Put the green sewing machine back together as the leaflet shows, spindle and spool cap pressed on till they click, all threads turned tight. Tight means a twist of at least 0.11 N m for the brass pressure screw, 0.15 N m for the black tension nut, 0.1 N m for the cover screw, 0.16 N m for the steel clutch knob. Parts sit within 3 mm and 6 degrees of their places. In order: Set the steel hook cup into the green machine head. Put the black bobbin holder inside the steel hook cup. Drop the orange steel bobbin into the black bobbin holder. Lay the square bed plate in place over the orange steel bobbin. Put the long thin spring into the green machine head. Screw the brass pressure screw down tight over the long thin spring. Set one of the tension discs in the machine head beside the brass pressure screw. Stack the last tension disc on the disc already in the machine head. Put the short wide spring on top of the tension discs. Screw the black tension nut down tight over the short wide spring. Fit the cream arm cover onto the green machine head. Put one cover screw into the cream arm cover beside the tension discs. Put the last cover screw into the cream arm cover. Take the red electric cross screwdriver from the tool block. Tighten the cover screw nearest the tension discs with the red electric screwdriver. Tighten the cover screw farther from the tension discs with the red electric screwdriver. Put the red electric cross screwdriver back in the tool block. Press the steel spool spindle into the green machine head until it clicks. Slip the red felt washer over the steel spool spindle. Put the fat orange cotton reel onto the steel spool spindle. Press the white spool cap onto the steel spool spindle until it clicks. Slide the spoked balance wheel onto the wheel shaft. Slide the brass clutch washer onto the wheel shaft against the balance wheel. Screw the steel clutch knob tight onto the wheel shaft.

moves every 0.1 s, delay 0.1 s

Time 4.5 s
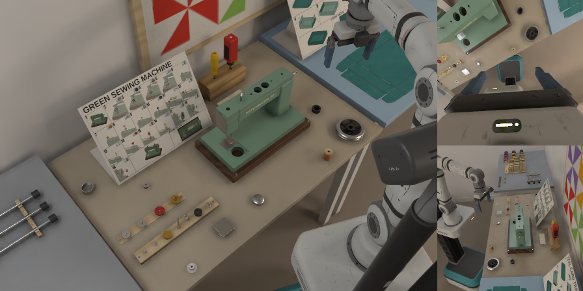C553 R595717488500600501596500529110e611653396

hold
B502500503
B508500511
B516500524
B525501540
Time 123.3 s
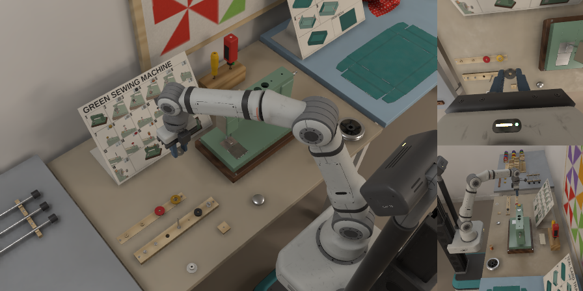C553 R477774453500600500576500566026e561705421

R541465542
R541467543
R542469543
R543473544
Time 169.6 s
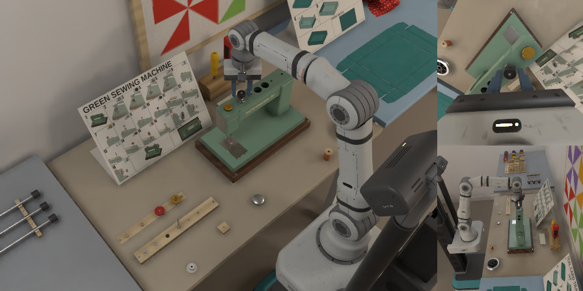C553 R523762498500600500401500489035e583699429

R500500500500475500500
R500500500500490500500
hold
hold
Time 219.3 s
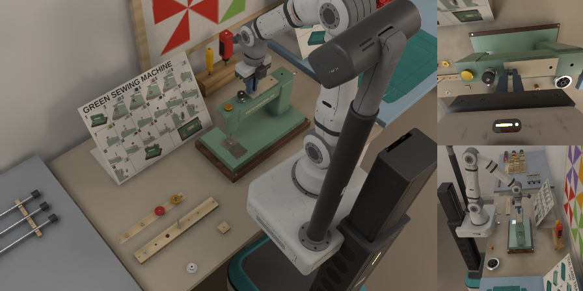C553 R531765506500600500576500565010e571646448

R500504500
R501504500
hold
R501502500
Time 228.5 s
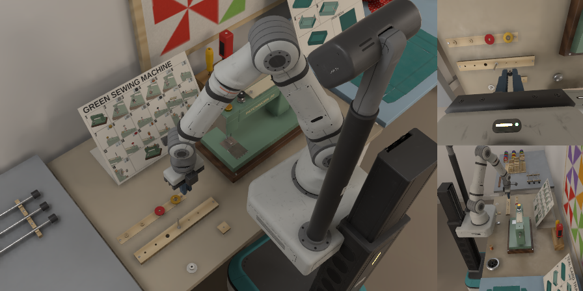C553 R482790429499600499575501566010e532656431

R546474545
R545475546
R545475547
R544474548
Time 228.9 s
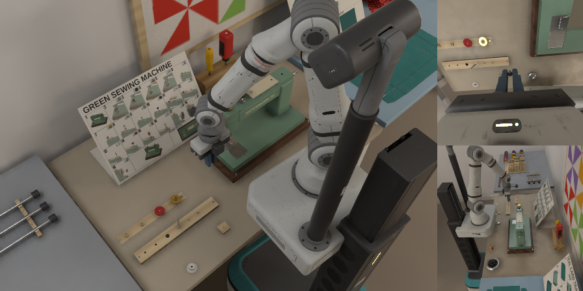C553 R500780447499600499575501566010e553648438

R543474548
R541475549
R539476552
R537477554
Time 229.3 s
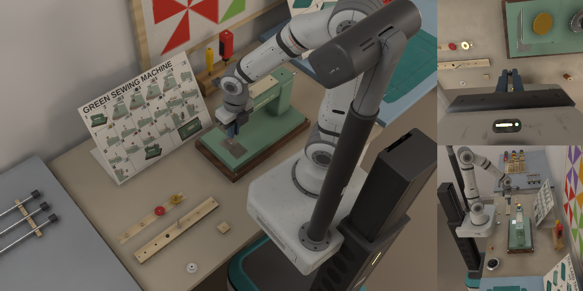C553 R517769467499600499575501566010e574644438

R535478556
R533480558
R531483560
R530487562
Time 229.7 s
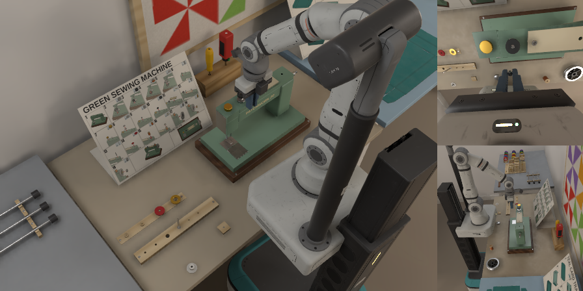C553 R531761489499600500575501566010e580644435

R529494562
R529500560
R526505549
R522507536
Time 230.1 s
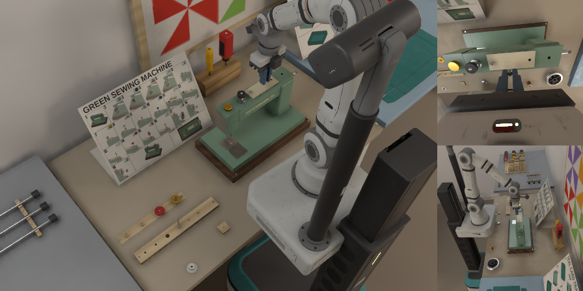C553 R543759513500600500575500566010e576645444

R515507522
R508505513500501500500
R503502506
R501500502500500500500
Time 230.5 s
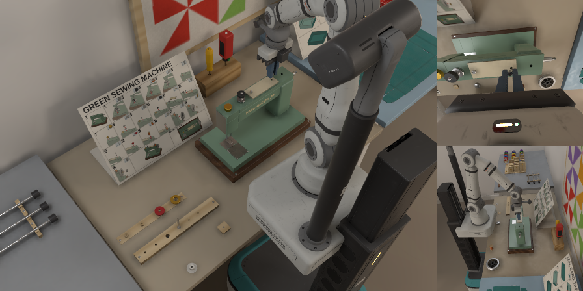C553 R548761521500600500576500565010e574646452

hold
R500500500
hold
hold
hold
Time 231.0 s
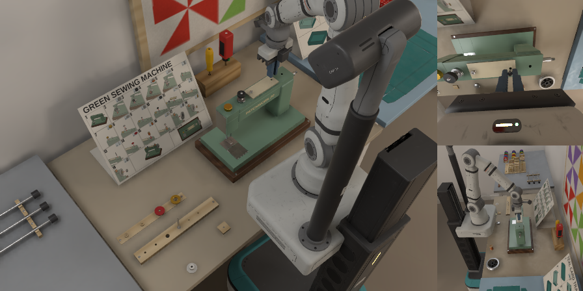C553 R548761521500600500576500566010e574646452

R500501500
R501503500
R501504500
R500505500
R500506500
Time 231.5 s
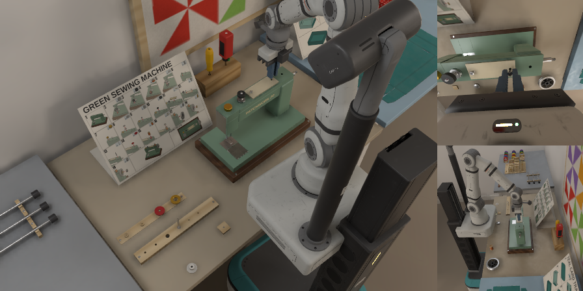C553 R549763521500600500576500565010e573646453

R500506500
R500505499
R500504499
R500504500
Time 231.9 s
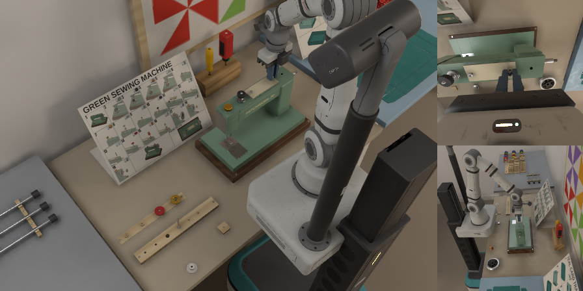C553 R549765521500600500576500565010e573646454

R500505500
R500505500
R500503500
R500502500
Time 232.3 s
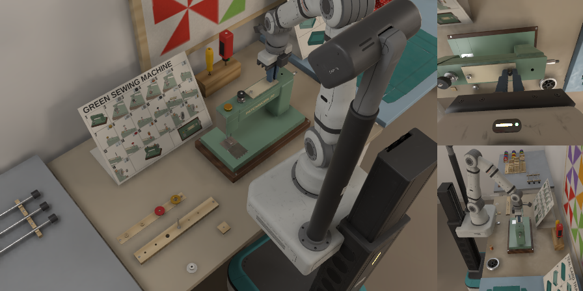C553 R549767521500600500576500565010e572647456

hold
hold
R500500500
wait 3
R500500500500500500510
hold
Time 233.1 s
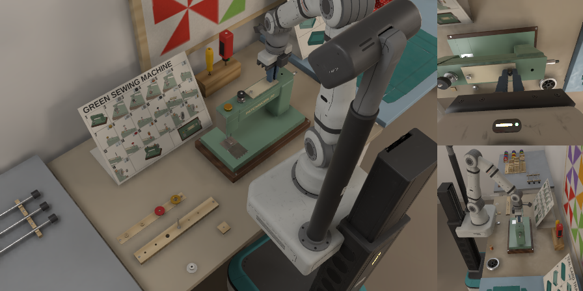C553 R549767521500600500576500565010e572647456

hold
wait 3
R500494500500500500540
R500490500
R500490500
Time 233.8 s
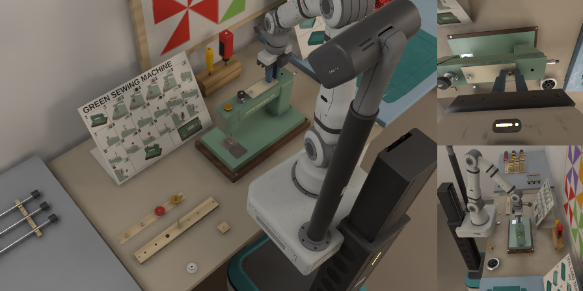C553 R549766521500600500576500565020e572647455

R498494502
R493494512
R486493525
R477493539
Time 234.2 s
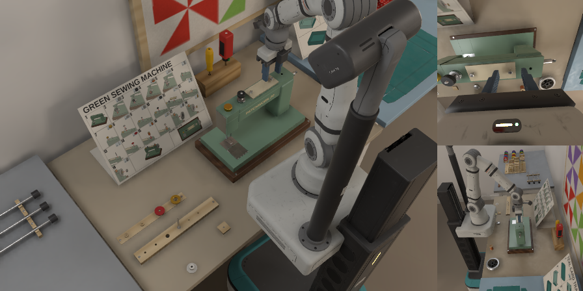C553 R548763523500600500576500566053e573646455

R471494549
R468496554
R468497555
R467497555
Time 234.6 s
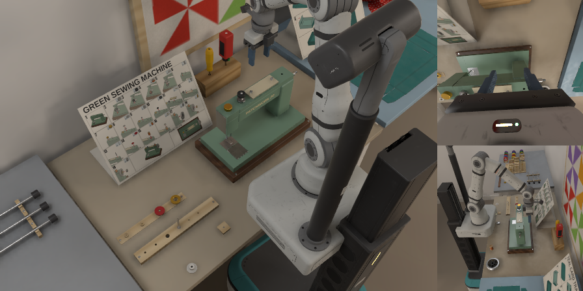C553 R537760541500600500576500566060e566651469

R467497555
R468498555
R468498555
R468498555
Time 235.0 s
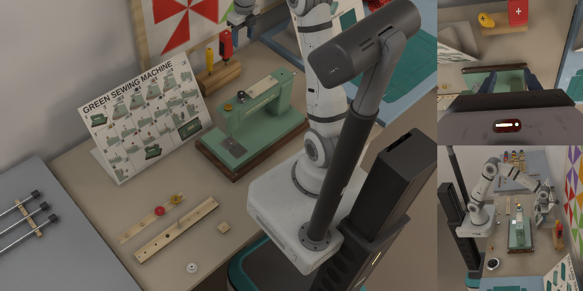C553 R524759563500600500576500566060e557661486

R468498553
R473499545
R480499534
R488499522
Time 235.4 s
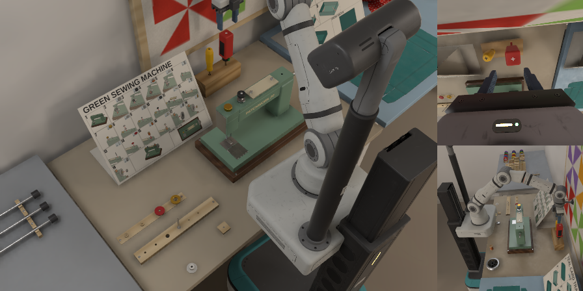C553 R511758584500600499576500566060e548677502

R493499513
hold
R499499502
R500499500
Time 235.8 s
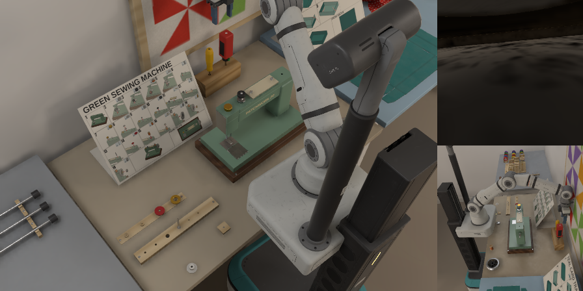C553 R508758591500600500576500566060e546684507

hold
hold
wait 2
R502507498
R504516496
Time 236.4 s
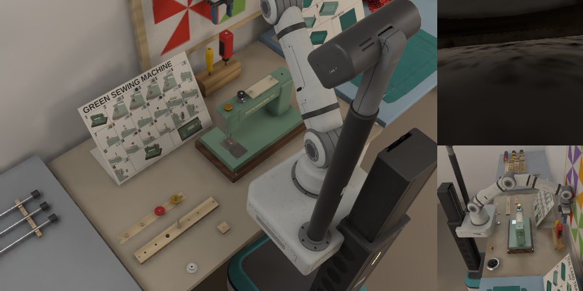C553 R507758591500600500576500566060e546684507

R507527493500499500500
R509534491
R509538491500499500500
R507538493
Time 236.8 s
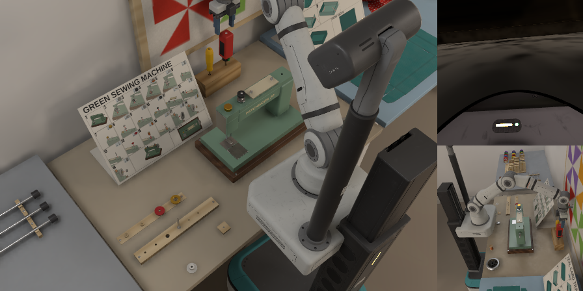C553 R510770588500600500575500566060e546683507

R504539496
R502538498
R500530499
R500518500
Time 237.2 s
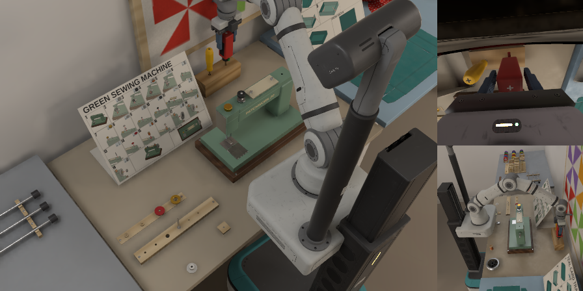C553 R512785586500600500575500567060e546686509

R500508499
hold
hold
hold
hold
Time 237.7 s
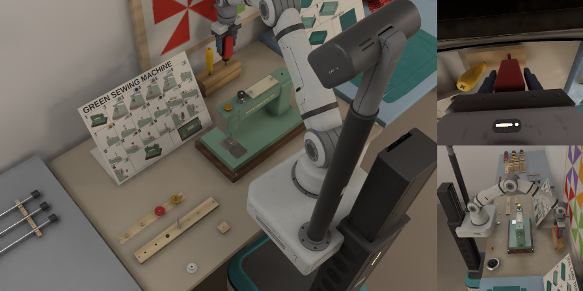C553 R512789586500600500575500567060e545688511

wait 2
R500499500500500500460
R500499500500500500460
R500500500500500500460
R500500500500500500460
R500500500500500500460
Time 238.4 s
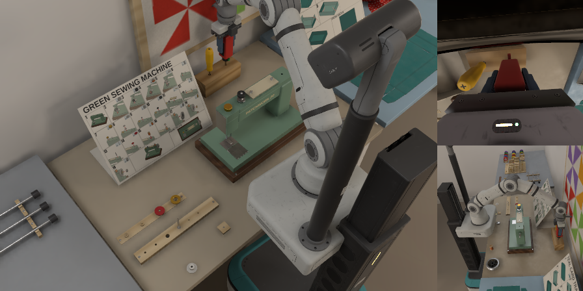C553 R512788586500600500575500567045e545688511

R500500500500500500490
R500500500500500500490
R500500500500500500490
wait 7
R500493500
R500485500
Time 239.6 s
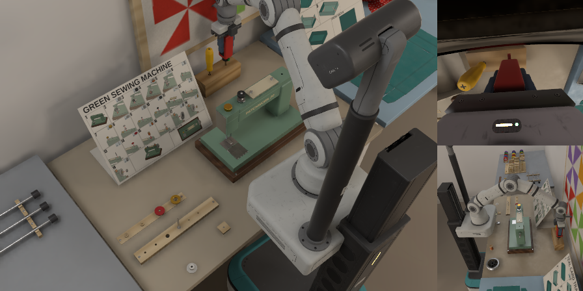C553 R512788586500600500575500567042e545688511

R500473500
R500465500
R500461500
R500463500
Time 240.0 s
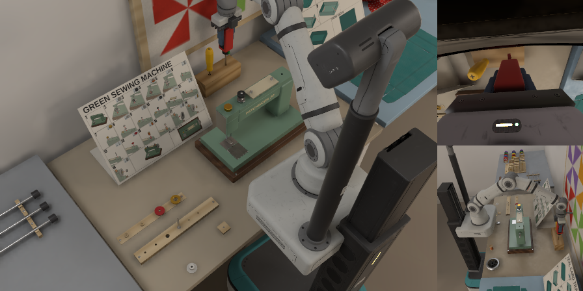C553 R512778586500600500575500567042e546685508

R501472500
R501483500
R500492500
hold
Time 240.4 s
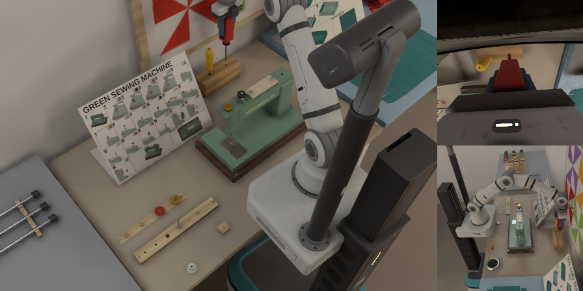C553 R512768586500600500575500567042e548681506

hold
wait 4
R501496500
R501492499
R501486496
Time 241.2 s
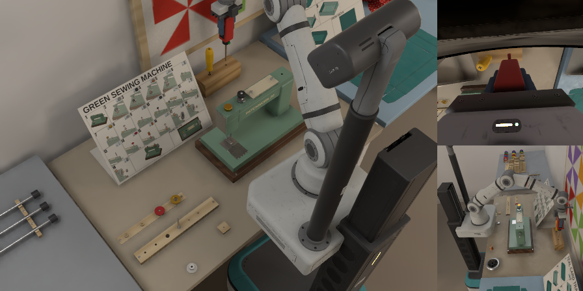C553 R512767586500600500575500567042e548681506

R502481490
R506473475
R510466460
R513462447
